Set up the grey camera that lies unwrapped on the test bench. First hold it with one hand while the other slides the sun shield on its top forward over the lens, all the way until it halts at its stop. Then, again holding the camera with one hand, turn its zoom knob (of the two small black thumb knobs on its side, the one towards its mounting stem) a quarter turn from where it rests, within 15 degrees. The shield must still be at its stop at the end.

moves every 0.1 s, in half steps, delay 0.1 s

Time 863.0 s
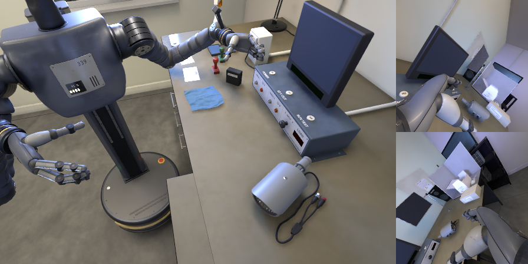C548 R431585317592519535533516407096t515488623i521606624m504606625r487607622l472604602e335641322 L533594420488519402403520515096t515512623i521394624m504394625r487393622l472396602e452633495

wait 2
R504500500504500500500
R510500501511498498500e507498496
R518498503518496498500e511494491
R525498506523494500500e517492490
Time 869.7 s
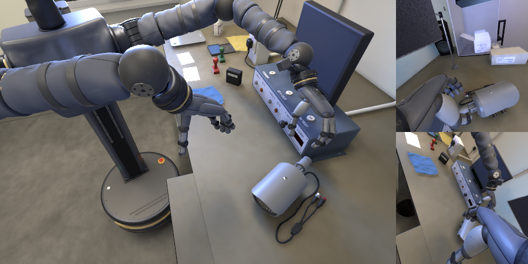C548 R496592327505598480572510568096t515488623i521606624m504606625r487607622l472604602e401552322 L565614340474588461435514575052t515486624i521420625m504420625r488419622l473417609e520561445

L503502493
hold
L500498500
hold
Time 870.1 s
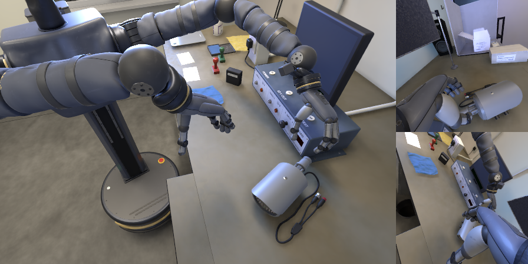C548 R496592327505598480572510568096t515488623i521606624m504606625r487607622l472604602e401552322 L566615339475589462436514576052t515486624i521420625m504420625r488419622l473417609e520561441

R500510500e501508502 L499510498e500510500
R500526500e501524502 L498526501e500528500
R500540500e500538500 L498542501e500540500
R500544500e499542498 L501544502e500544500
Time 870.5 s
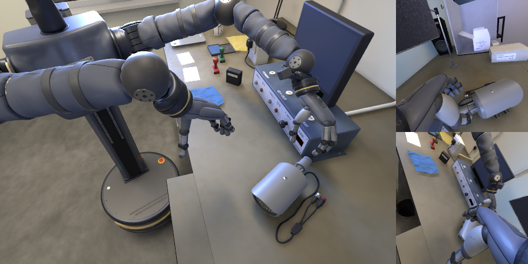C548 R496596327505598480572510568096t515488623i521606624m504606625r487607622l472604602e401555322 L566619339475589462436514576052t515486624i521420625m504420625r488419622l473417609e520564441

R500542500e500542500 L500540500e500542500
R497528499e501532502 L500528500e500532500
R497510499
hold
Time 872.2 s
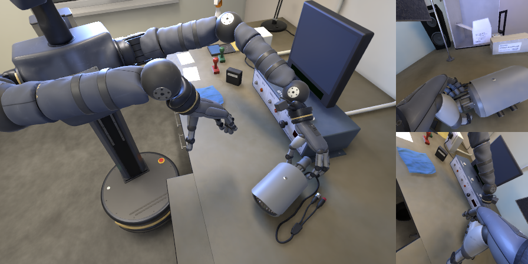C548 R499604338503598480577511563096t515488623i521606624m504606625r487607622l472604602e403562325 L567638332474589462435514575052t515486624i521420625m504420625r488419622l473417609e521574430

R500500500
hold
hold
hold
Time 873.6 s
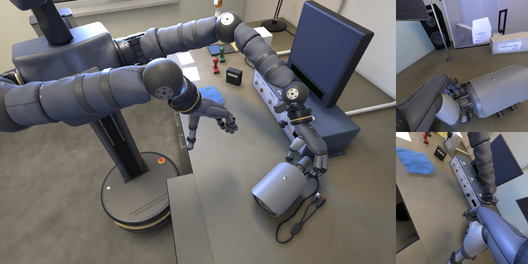C548 R500605339503598480578511562096t515488623i521606624m504606625r487607622l472604602e404563325 L566638331475589463435513575042t515481624i521425625m504424625r488425622l473422609e520574430

R503506505 L501498502t500497500i500505500m500504500r500505500l500504500
R503506505 Lt500497500i500505500m500504500r500505500l500504500
R503504505 Lt500497500i500505500m500504500r500505500l500504500
R505504504 L498500501497500499500t499501500i500505500m500504500r500506500l500505500
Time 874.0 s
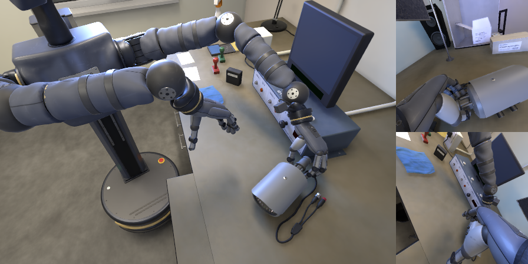C548 R501606340503598480578511562096t515488623i521606624m504606625r487607622l472604602e404564326 L566638332475589463435513575034t516479624i521430626m504429625r488430622l473427609e520574430

R505504504 Li500506500m500504500r500506500l500505500
R504504502 L500500500i500507499m500505500r500506500l500505500
R502504503 Lt500499500i500507499m500505500r500506499l500505500
R502504503 L500500500i500507499m500505500r500507499l500505500
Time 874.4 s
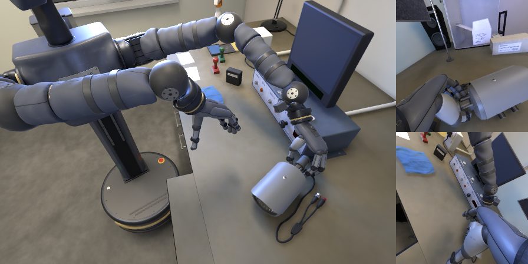C548 R502607340503598480578511562096t515488623i521606624m504606625r487607622l472604602e406564327 L566638332475589461435514575033t515482624i521434626m504434625r488437622l472434609e521574431

R505504504 L499500503i500507500m500505500r500506499l500505500
R505504504 L494500506i500507500m500505500r500505500l500505500
R503506505 L486500508500502500500i500503499m500506500r500505500l500506500
R503504505 L475502513501504502500m500507499r500506500l500506500
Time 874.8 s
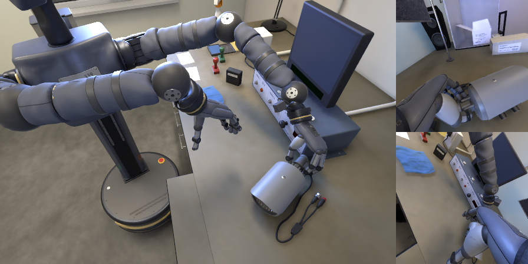C548 R503608341503598480578511562096t515488623i521606624m504606625r487607622l472604602e406565328 L566638332475589461435515575031t516484625i521437627m504438626r487442622l472440609e521574431

R505504504 L462502519501508502500m500507499r500507499l500506500
R505504504 L447502528500510500500t498493499i500504499m500503499r500502499l500502500
R502504503 L434500534500512500500t499484498i500509498m500504498
R502504503 L427500538503514501500t499472494i499516495m500507496
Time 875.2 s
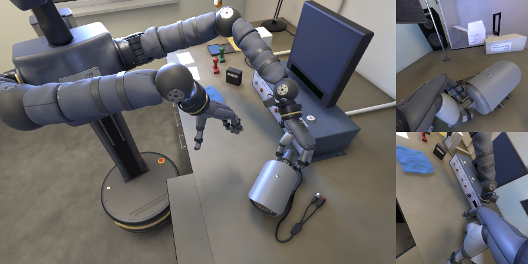C548 R504609342503598480578511562096t515488623i521606624m504606625r487607622l472604602e407566329 L558638337473589462439515578030t519483625i521436626m504441626r487447622l472446609e520572438

R502504503 L427500538503514501500t499462488i499523492m501512495r500501500
R502504503 L429502537501514502500t499460486i499526491m501514494l500501500
R503504505 L430502536501514502500r500503500
R505504504 L430502539501514502500t499461485i500529489m501516493r501504499l501503500
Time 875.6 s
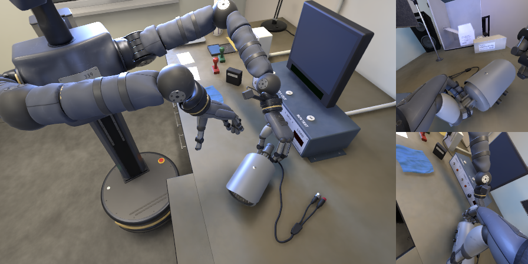C548 R505610343503598480578511562096t515488623i521606624m504606625r487607622l472604602e408566329 L543638345470589465446515583026t520478625i520434627m503439627r487446622l472446609e518570449

R505504504 L431502538503514501500t499460485i500530489m501518493r501505499l501503500
R502504503 L438504533503512501500m502517493
R502504503 L456506525504510502500t497461485r500503500l500502500
L477506512t496463485i505533489m503517493r500503500l500502500
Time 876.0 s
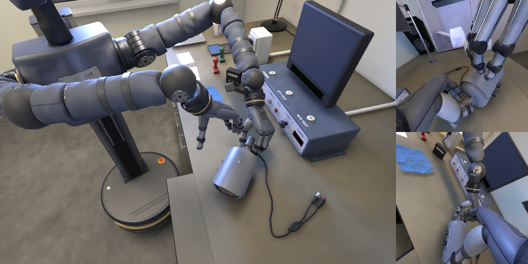C548 R506611344503598480578511562096t515488623i521606624m504606625r487607622l472604602e409567330 L530637352469589466453516587022t524475624i514433627m502441627r488450622l473449610e516569459

Lt496462485
Li504533488m503518492
L500500500500500500500t496461484i500533488m503519492
Lt498459483m502520491r501505497
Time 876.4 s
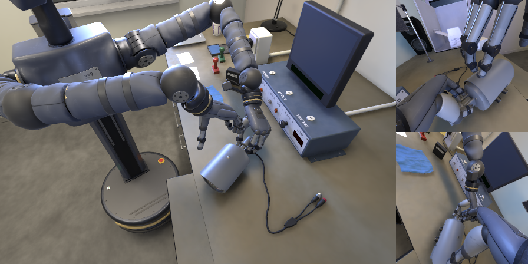C548 R506611344503598480578511562096t515488623i521606624m504606625r487607622l472604602e409567331 L529638353468589467454516587023t523475625i521435628m503440628r487452622l473451610e515570461

hold
Lt498458483i499533487m504520491
hold
R501500497 L499500498t498457483i498533487m505519491
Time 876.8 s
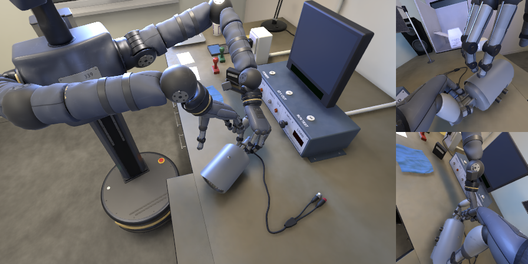C548 R506611344503598480578511562096t515488623i521606624m504606625r487607622l472604602e409567331 L529637353468589466454517587021t523476625i521437628m502443629r487453621l473451610e515570462

R500504488500496500500 L493500493
R499508479500494500500 L486502485m503519491
R500510469500492500500 L483502480t498453481i497531487m505518491
R501510467500492500500 L481502477
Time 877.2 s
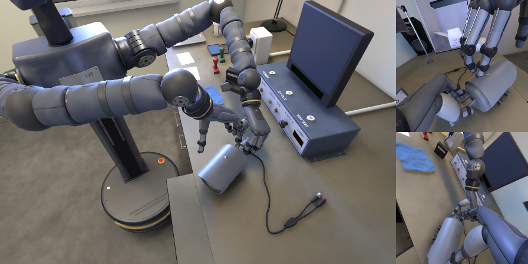C548 R506612341503598480576511564096t515488623i521606624m504606625r487607622l472604602e410568330 L528638351468589466453517587021t523479626i523440628m506445628r488454621l473451610e515569460

R499508472502492499500 L485502479m498518491
R498504482502494499500 L489502486
L493502493
hold
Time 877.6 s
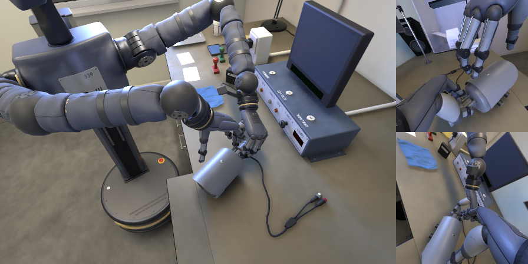C548 R506614336505598481573510568096t515488623i521606624m504606625r487607622l472604602e410571330 L525637348468589466454517587020t521479626i522441628m504446628r488454621l473451610e516566456

hold
hold
R504514500497494499500
R507528500496488498500
R504536500
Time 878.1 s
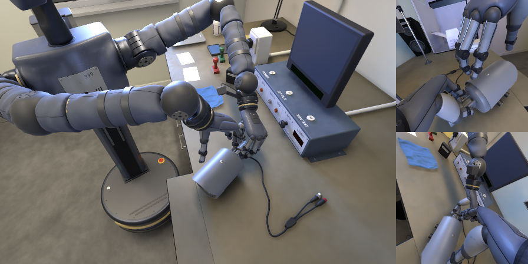C548 R506615336505598480572510569096t515488623i521606624m504606625r487607622l472604602e411572330 L525637348468589466454517587020t521479626i522441628m504446628r488454621l473451610e516565455

R501532497499496498500
R499528498
R502522499
R499516498
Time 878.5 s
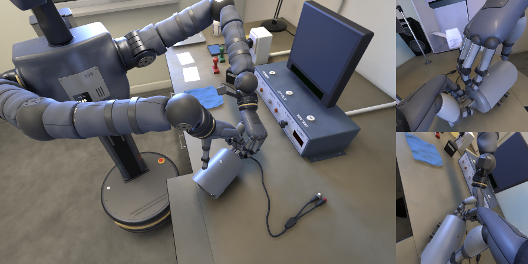C548 R507622336507598479568510572096t515488623i521606624m504606625r487607622l472604602e411576330 L525637347468589466454517587020t521479626i522441628m504446628r488454621l473451610e516565455

R498512497
R495508491
R491508489
R486506485
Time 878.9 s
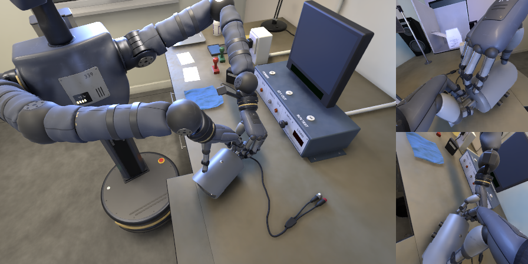C548 R507625336507598479568510572096t515488623i521606624m504606625r487607622l472604602e410577328 L525637348468589466454517587020t521479626i522441628m504446628r488454621l473451610e516565455

R484506482
R482506478
R481506477i500497501m500497501
R480506475i500495502m500494501
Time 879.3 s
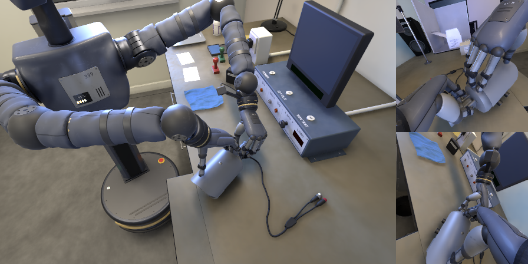C548 R504625333508598480568510572096t515488623i521609623m504611624r487607622l472604602e407577324 L525637347468588466454517587020t521479626i522441628m504446628r488454621l473451610e516565455

R480506472m501490502
R479506470i501492503m501485503
R477504470i501491504m501481504
R475504466i501490504m501476505
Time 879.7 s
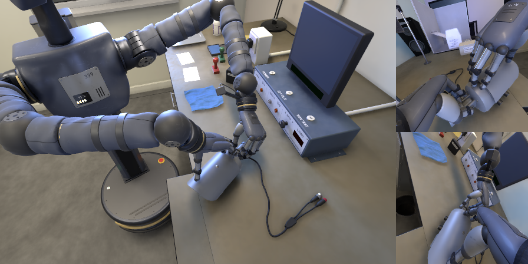C548 R501626330508598480568509573096t515488623i521610622m503621622r487607622l472604602e404577321 L524637347468588466454517587020t522479626i522440628m504446628r488454621l473451610e516565455

R476504465m502471505
R480506468i500492503m503467506
R485506472i500491503m503463506
R495504484i500490504m503460506
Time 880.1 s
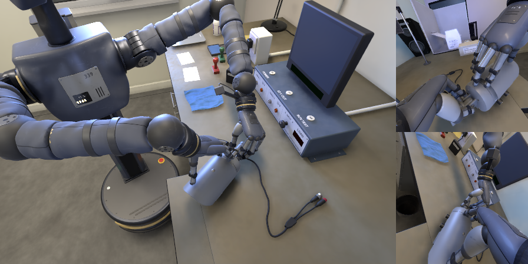C548 R498626328509598480568508573096t515488623i521609623m502627619r487607621l472604602e402577318 L523637346468588466454517587020t525478626i523441628m504445629r488455620l473451610e516564455

R507500496m503457505
R511494503i500491503m503455505
R512490504m503455504
R507496503m501473500
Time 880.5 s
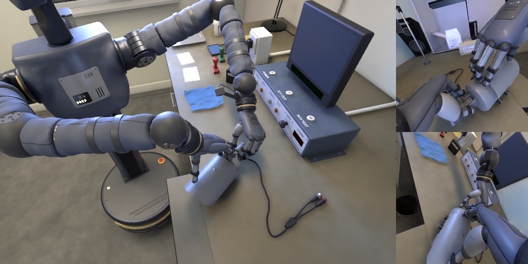C548 R500625329508598480568509572096t515488623i521603625m504602625r487607622l472604602e404577320 L524638347468588466454517587020t525478626i523440628m504445629r488455620l473451610e516565455

R501502497i500501499m500482499 L508502505
Ri500506498m500487499
Ri500507498m500490500
Ri500507498m499492500
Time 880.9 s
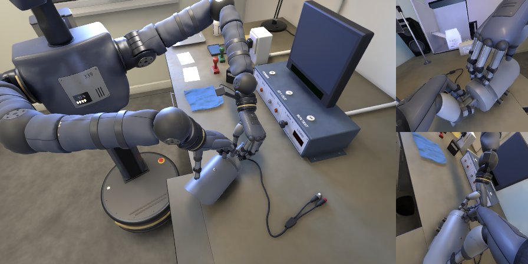C548 R502624331508598480568509573092t515488623i521598626m506592626r487607622l472604602e405576322 L524638347468588466454517587020t524478626i523440628m504445629r488455620l473451610e516565455

Rm499495501
Ri500502499m499498501
Rm499500501
Rm498501501
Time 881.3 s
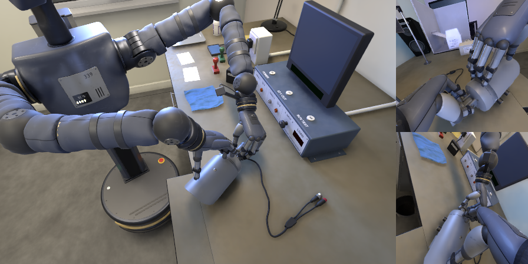C548 R501624330508598480568509573096t515488623i521605625m505594627r487607622l472604602e405576322 L524638347468588466454517587020t524478626i523440628m504445629r488455620l473451610e516565455

Rm498503500
R502506496m498504500
Rm498505500
Rm498506500
R502506499m498508499
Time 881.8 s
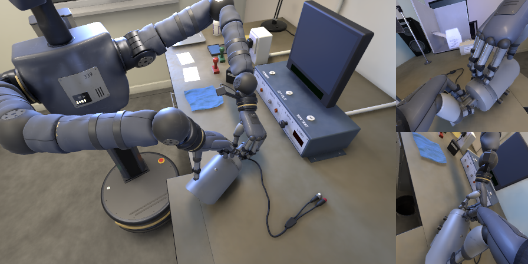C548 R501624330508598480568509573096t515488623i521602625m504598626r487607622l472604602e405576322 L524638347468589466454517587020t524478626i522440628m504445629r488455620l473451610e516565455

Rm499509499
Rm500505499 L504502502
Ri500504499m501502500
Ri500505498m501499500 L500500500500500500500
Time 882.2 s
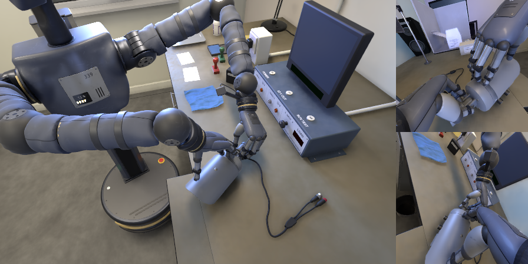C548 R501625330508598480568510572096t515488623i521603625m503607625r487607622l472604602e405576322 L524638347468588466454517587020t524478626i523440628m504445629r488455620l473451610e516565455

hold
Ri500501500
hold
R500498500i500499501 Lt499456484i496528489m501515492r500501500
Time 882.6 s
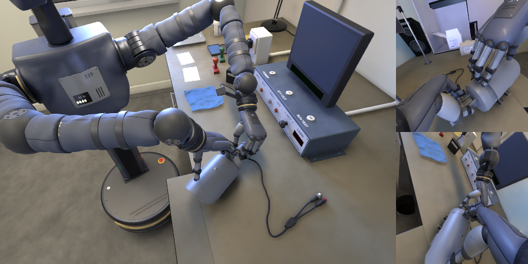C548 R501625330507598479568510572096t515488623i521607623m504606625r487607622l472604602e405576322 L524638347468588466453517587020t524478626i522441628m504445629r488455620l473451610e516565455

R499490498 L503500501t497470493i498514496m500501498r499493503l495488503
R496478498 L504500502503500501500t493505502i501480502m500471501r498462506l494466502
R491462494503504498500 Lt492528498i502460498m500453498r497446502l498455495
R488454491506506494500 L500496500t493535496i499461496m500458497r501453497l504462491
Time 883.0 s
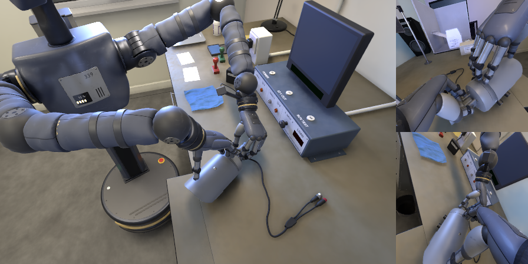C548 R501622329507598479568511572096t515488623i521604625m504606625r487607622l472604602e405575322 L525638347468588466453516587024t522476627i523436629m503439629r486441625l467436613e516565455

R481460488513512490500 L496488498498498497500t497529495i496462491m501479496
R474474488518518487500 L493484497494496494500t499512497i497484495m501490497r502490497l503490495
R468484489521520485500 L488484496488490488500i499497499
R470488493520518483500 L485486495483484484500m500497499
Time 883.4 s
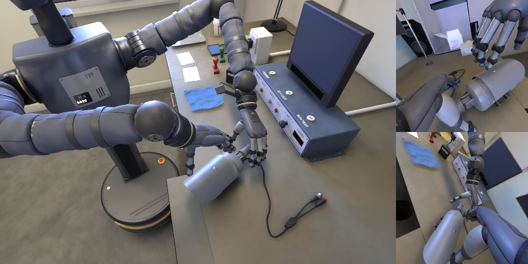C548 R498615328512598486575500566096t515488623i521604625m504606625r487607622l472604602e397572315 L525636347470589464452519586096t515512623i521390622m504396626r487395622l471398603e515562455

R474492492519516486500 L483488496482482483500
R479496492516514488500 L485492495482482483500i500501501
R488498496509508492500 L488496496484486486500
L493498497489490490500
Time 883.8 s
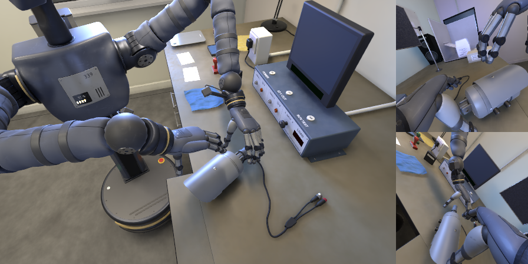C548 R492612326522597497582483555096t515488623i521604625m504606625r487607622l472604602e385573306 L522633346486586450446535576096t515512623i521393624m504393625r487393622l472396602e509547445

R502500503 L498500501
hold
L500500500
hold
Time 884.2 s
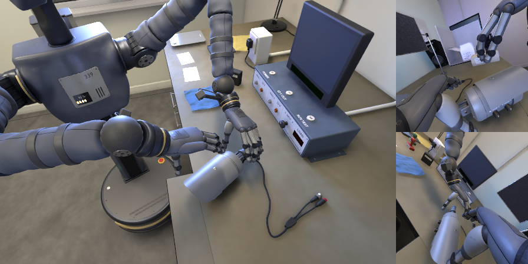C548 R492612327523597498582481554096t515488623i521604625m504606625r487607622l472604602e384573305 L521633345492584446444541572096t515512623i521394624m504393625r487393622l472396602e508544441

hold
hold
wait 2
Ri499502499m500492500r500497501
Ri497502499m500465493r500475500l501490505
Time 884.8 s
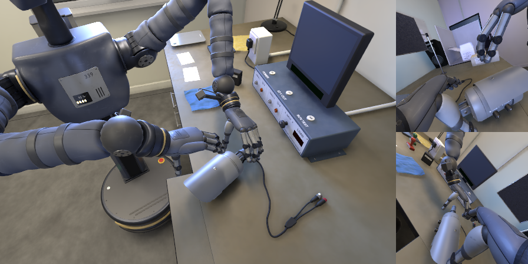C548 R492612327523597498582482554096t515488623i521604625m504606625r487607622l472604602e384573305 L521633345492584446444541572096t515512623i521394624m504393625r487393622l472396602e508544441

Ri495502499m501445471r501445484l504460505
Ri496502499m502452456r502442458l507438483
Rm500477462r502465448l506450456
Rm500493483r501489464l503478457
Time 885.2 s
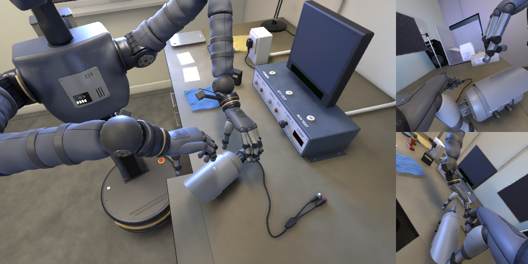C548 R492612327523597498582482554075t515488623i517604624m505550597r489551603l476560605e384573305 L521633345492584446444541572096t515512623i521394624m504393625r487393622l472396602e508544441

Rm501498493l500499478
Rm501499495r501500496l500501494
Rl501500498
Rr500500499l501500498
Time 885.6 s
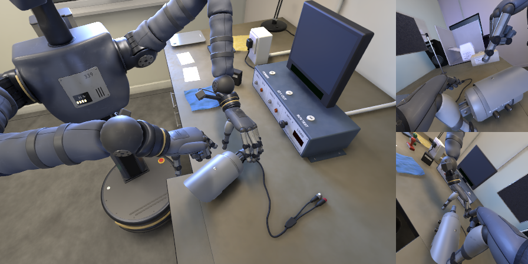C548 R492612327523597498582481554072t515488623i516605624m506543576r490540567l478539563e384573305 L521633345492584446444541572096t515512623i521394624m504393625r487393622l472396602e508544441

hold
Rl500500498
hold
Rl500500499
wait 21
R498502504505504497500t500502501i500498501 L494502499495498496500
R495504508510508494500t500510501i499490501 L488504496488498491500
